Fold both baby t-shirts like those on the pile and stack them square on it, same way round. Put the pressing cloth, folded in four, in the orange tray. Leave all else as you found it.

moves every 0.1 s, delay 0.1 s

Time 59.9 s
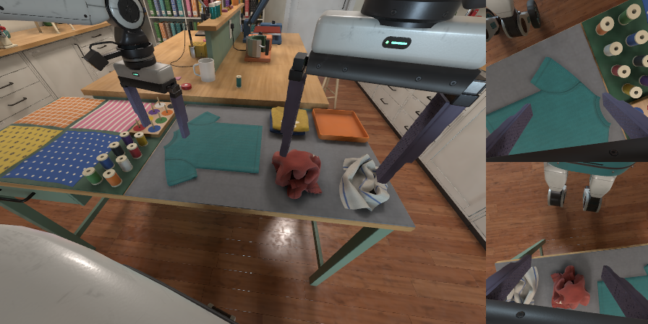C545 R533550302500600500408500538128e593496259 L444578362500600500408500538128e398500304 E522546

hold
E490510
E466535
E439564
E421582
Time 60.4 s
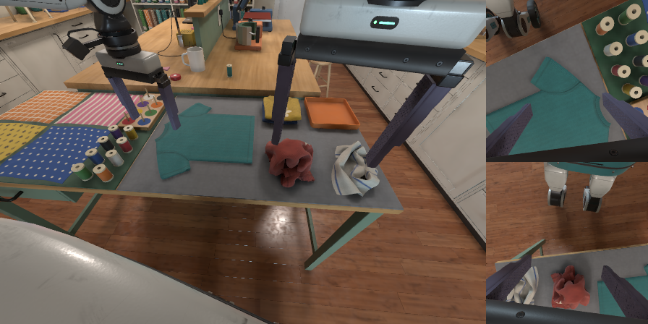C552 R525549307500600500404500527128e589494271 L429576356500600500404500527128e390498293 E516552

E424579
E447554
hold
hold
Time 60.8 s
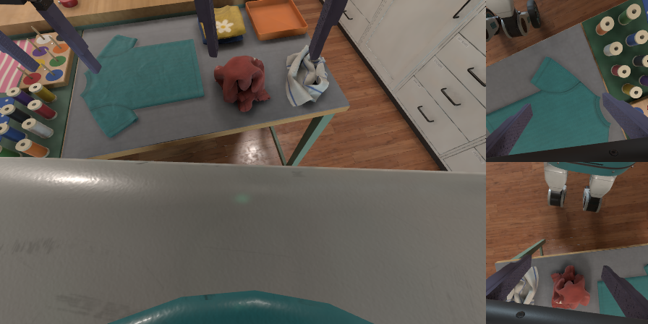C568 R505545315500600500400500501128e577490297 L400572337500600500400500501128e379494266 E501568

hold
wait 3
E500499
E500484
E500457
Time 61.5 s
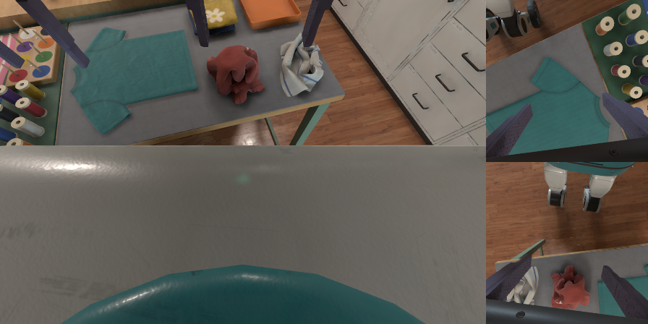C567 R504545315500600500400500500128e576491298 L399572336500600500400500499128e379494264 E500568

E500430
E500418
E500428
E500454
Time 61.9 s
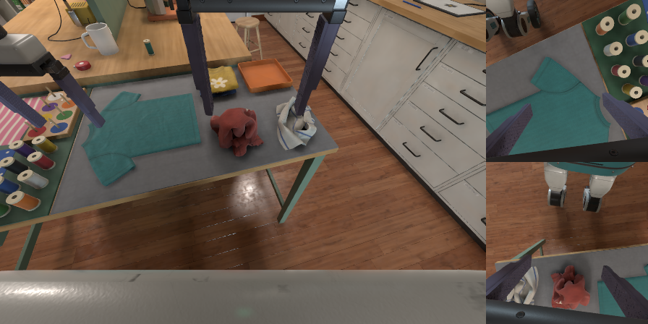C550 R504549310500600500400500500128e576495294 L399576332500600500400500500128e379498260 E500550

hold
hold
hold
hold
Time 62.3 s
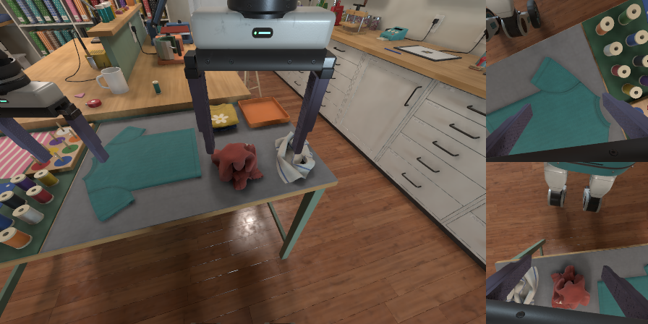C545 R504550309500600500400500500128e576496293 L399578331500600500400500500128e379500259 E500546

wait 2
B500500501
B500500508
B500500519
B500500530
R499500500 L499500499 B500500541
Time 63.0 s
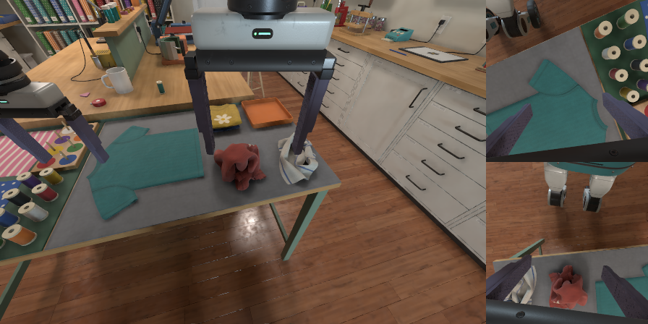C545 R504550309500600500400500500128e575496294 L399578331500600500400500500128e378500258 E500546

R499500500 L499500499 B500500551
B500500560
B500500566
L499500499 B500500571
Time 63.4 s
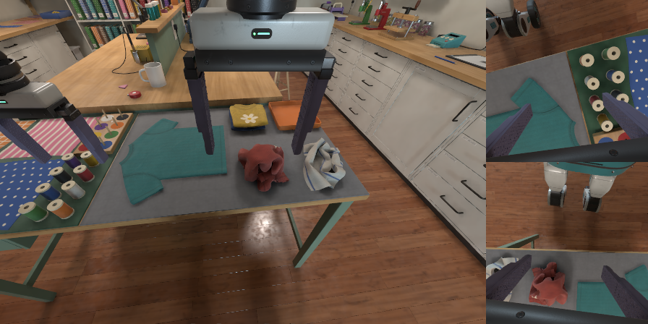C545 R504550310500600500400500500128e574496295 L399578331500600500400500500128e377500256 E500546

B500500575
R499500500 B500500577
B500500576
B500500574
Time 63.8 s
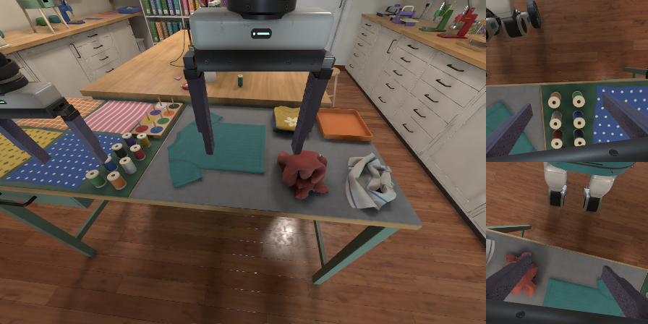C545 R504550310500600500400500500128e574496295 L399578330500600500400500500128e377500255 E500546

B500500570
B500500564
B500500557
R501500500 B500500549
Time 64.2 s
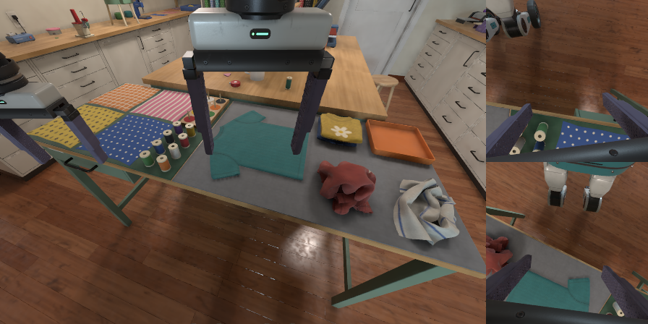C545 R504550310500600500400500500128e574496294 L399578330500600500400500500128e378500256 E500546

L501500501 B500500539
B500500528
R501500500 B500500516
L501500501 B502500506
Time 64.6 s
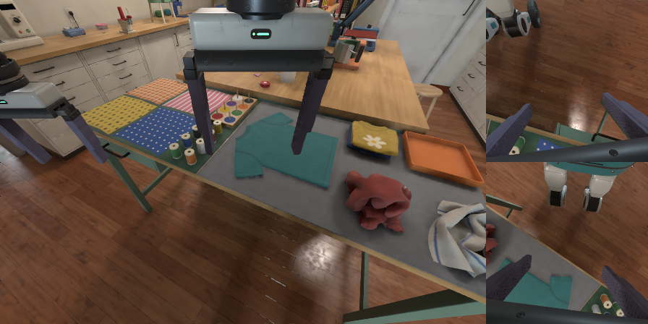C545 R504550310500600500400500500128e576496293 L399578331500600500400500500128e379500258 E500546

R501500500 B509500500
B522500499
B536500500
B548500500
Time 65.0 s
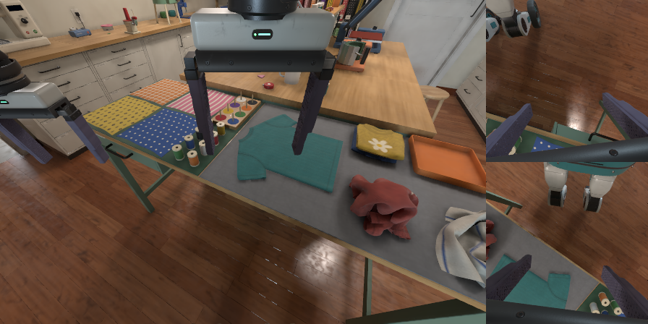C545 R504550310500600501400500500128e576496296 L399577331500600501400500500128e379500262 E500546

B556500500
B560500500
B559500500
B555500500
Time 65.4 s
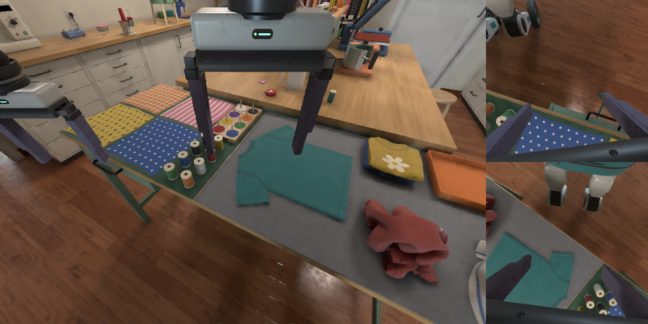C545 R504550310500600500400500500128e576496296 L399578331500600500400500500128e379500262 E500546

B549500500
B539500500
B526500500
B512500500
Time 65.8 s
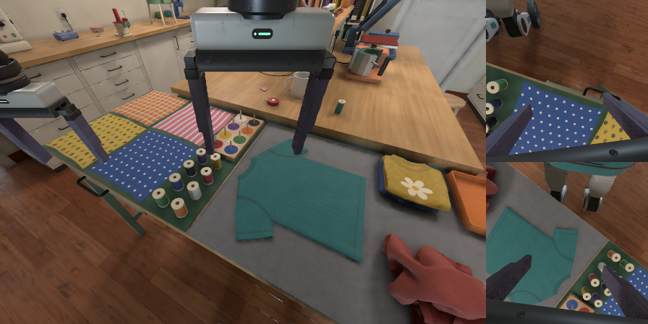C546 R504551309500600500400500500128e576496293 L399578331500600500400500500128e379499260 E500546

B502500495
B499500483
B499500468
L502500501 B500500454
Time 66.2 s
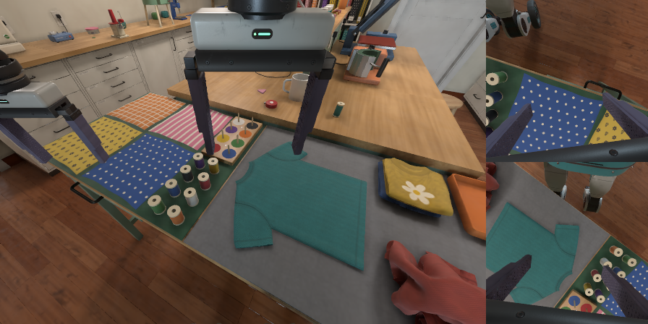C545 R504550310500600500400500500128e578496292 L399578331500600500400500500128e380500261 E500546

R502500500 L502500501 B501500443
B501500435
B500500430
R500500500 B500500429
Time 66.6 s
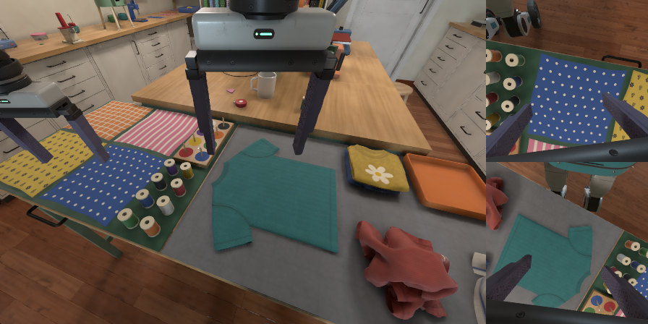C545 R504550309500600500400500500128e579496290 L399578331500600500400500500128e380499263 E500546

B500500432
L500500501 B500500438
B500500447
B500500459
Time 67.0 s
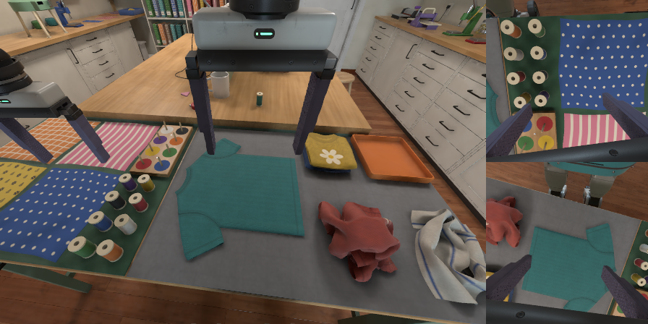C545 R504550309500600500400500500128e578496291 L399578331500600500400500500128e380499262 E500546

R499500500 L499500499 B500500474
B500500489
R498500500 L498500499
R499500500 L499500499
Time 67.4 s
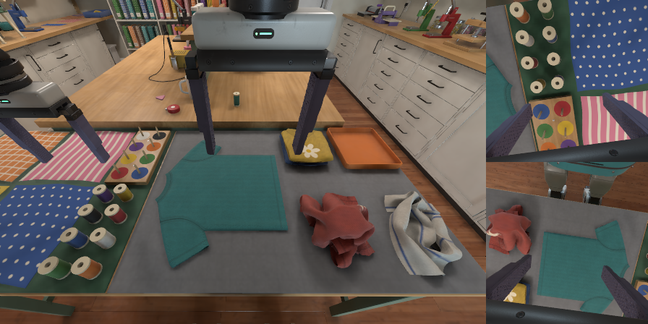C545 R504550310500600500400500500128e576496293 L399578331500600500400500500128e379499259 E500546

hold
hold
hold
hold
R501503500500503500500 L502500499500501500500
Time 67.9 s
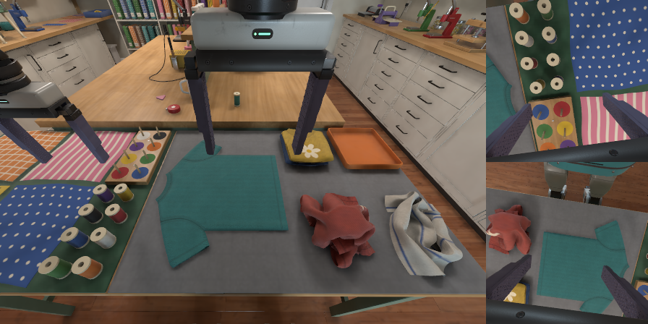C545 R504550310500600500400500500128e576496293 L399578331500600500400500500128e379500259 E500546

R503506499500506500493 L505499497500503500493
R504508499500509500500 L508498495500505500500
R505510499500512500486 L509498494500506500486
R506513499500514500500 L511498493500507500500
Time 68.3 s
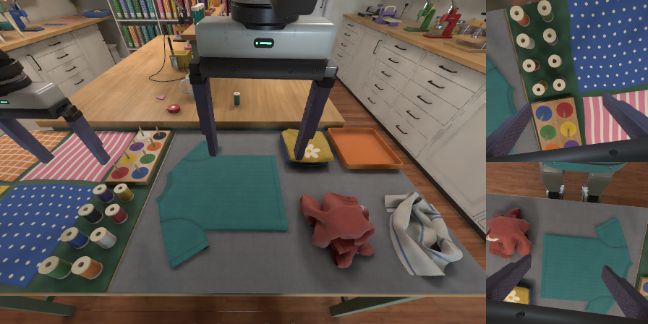C545 R505553309500600500401500511128e578496293 L402577329500600500400500505120e379499258 E500546

R507514499500515500480 L513498492500508500494
R508514499500516500500 L514498492500508500500
R507515499500517500494 L513498492500508500494
R507515499500517500500 L513497492499508500500
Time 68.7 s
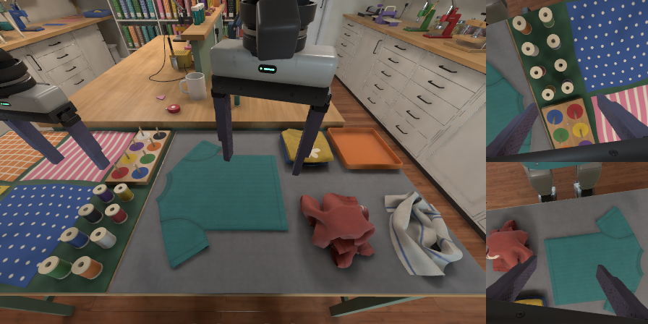C545 R509559309500600500406500534102e582498292 L407576326500600501401499517102e379498257 E500546

R507515498500516500493e507499497 L513497492499508500493
R508515498500516500500 L514497492500508499500
R507514498500516500494 L514498491500508499494
R507514499500516500500 L513498491500508500500
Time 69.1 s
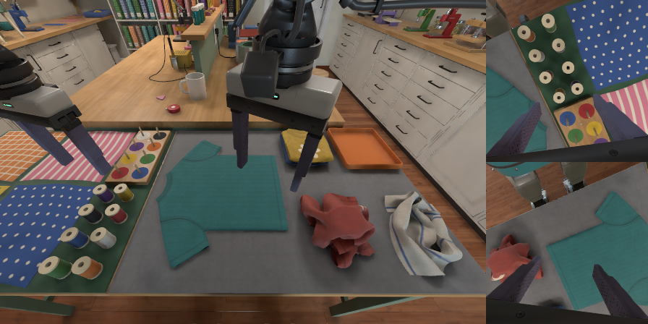C545 R512566308500600500418500557089e585498291 L413575322500600500404500529089e379498256 E500546

R507515499500517500494 L513498492500509500494
R508515499500517500500 L514497493500509500500
R507515499500516500493 L513498492500508500493
R507515499500516500500 L513498492500508500500
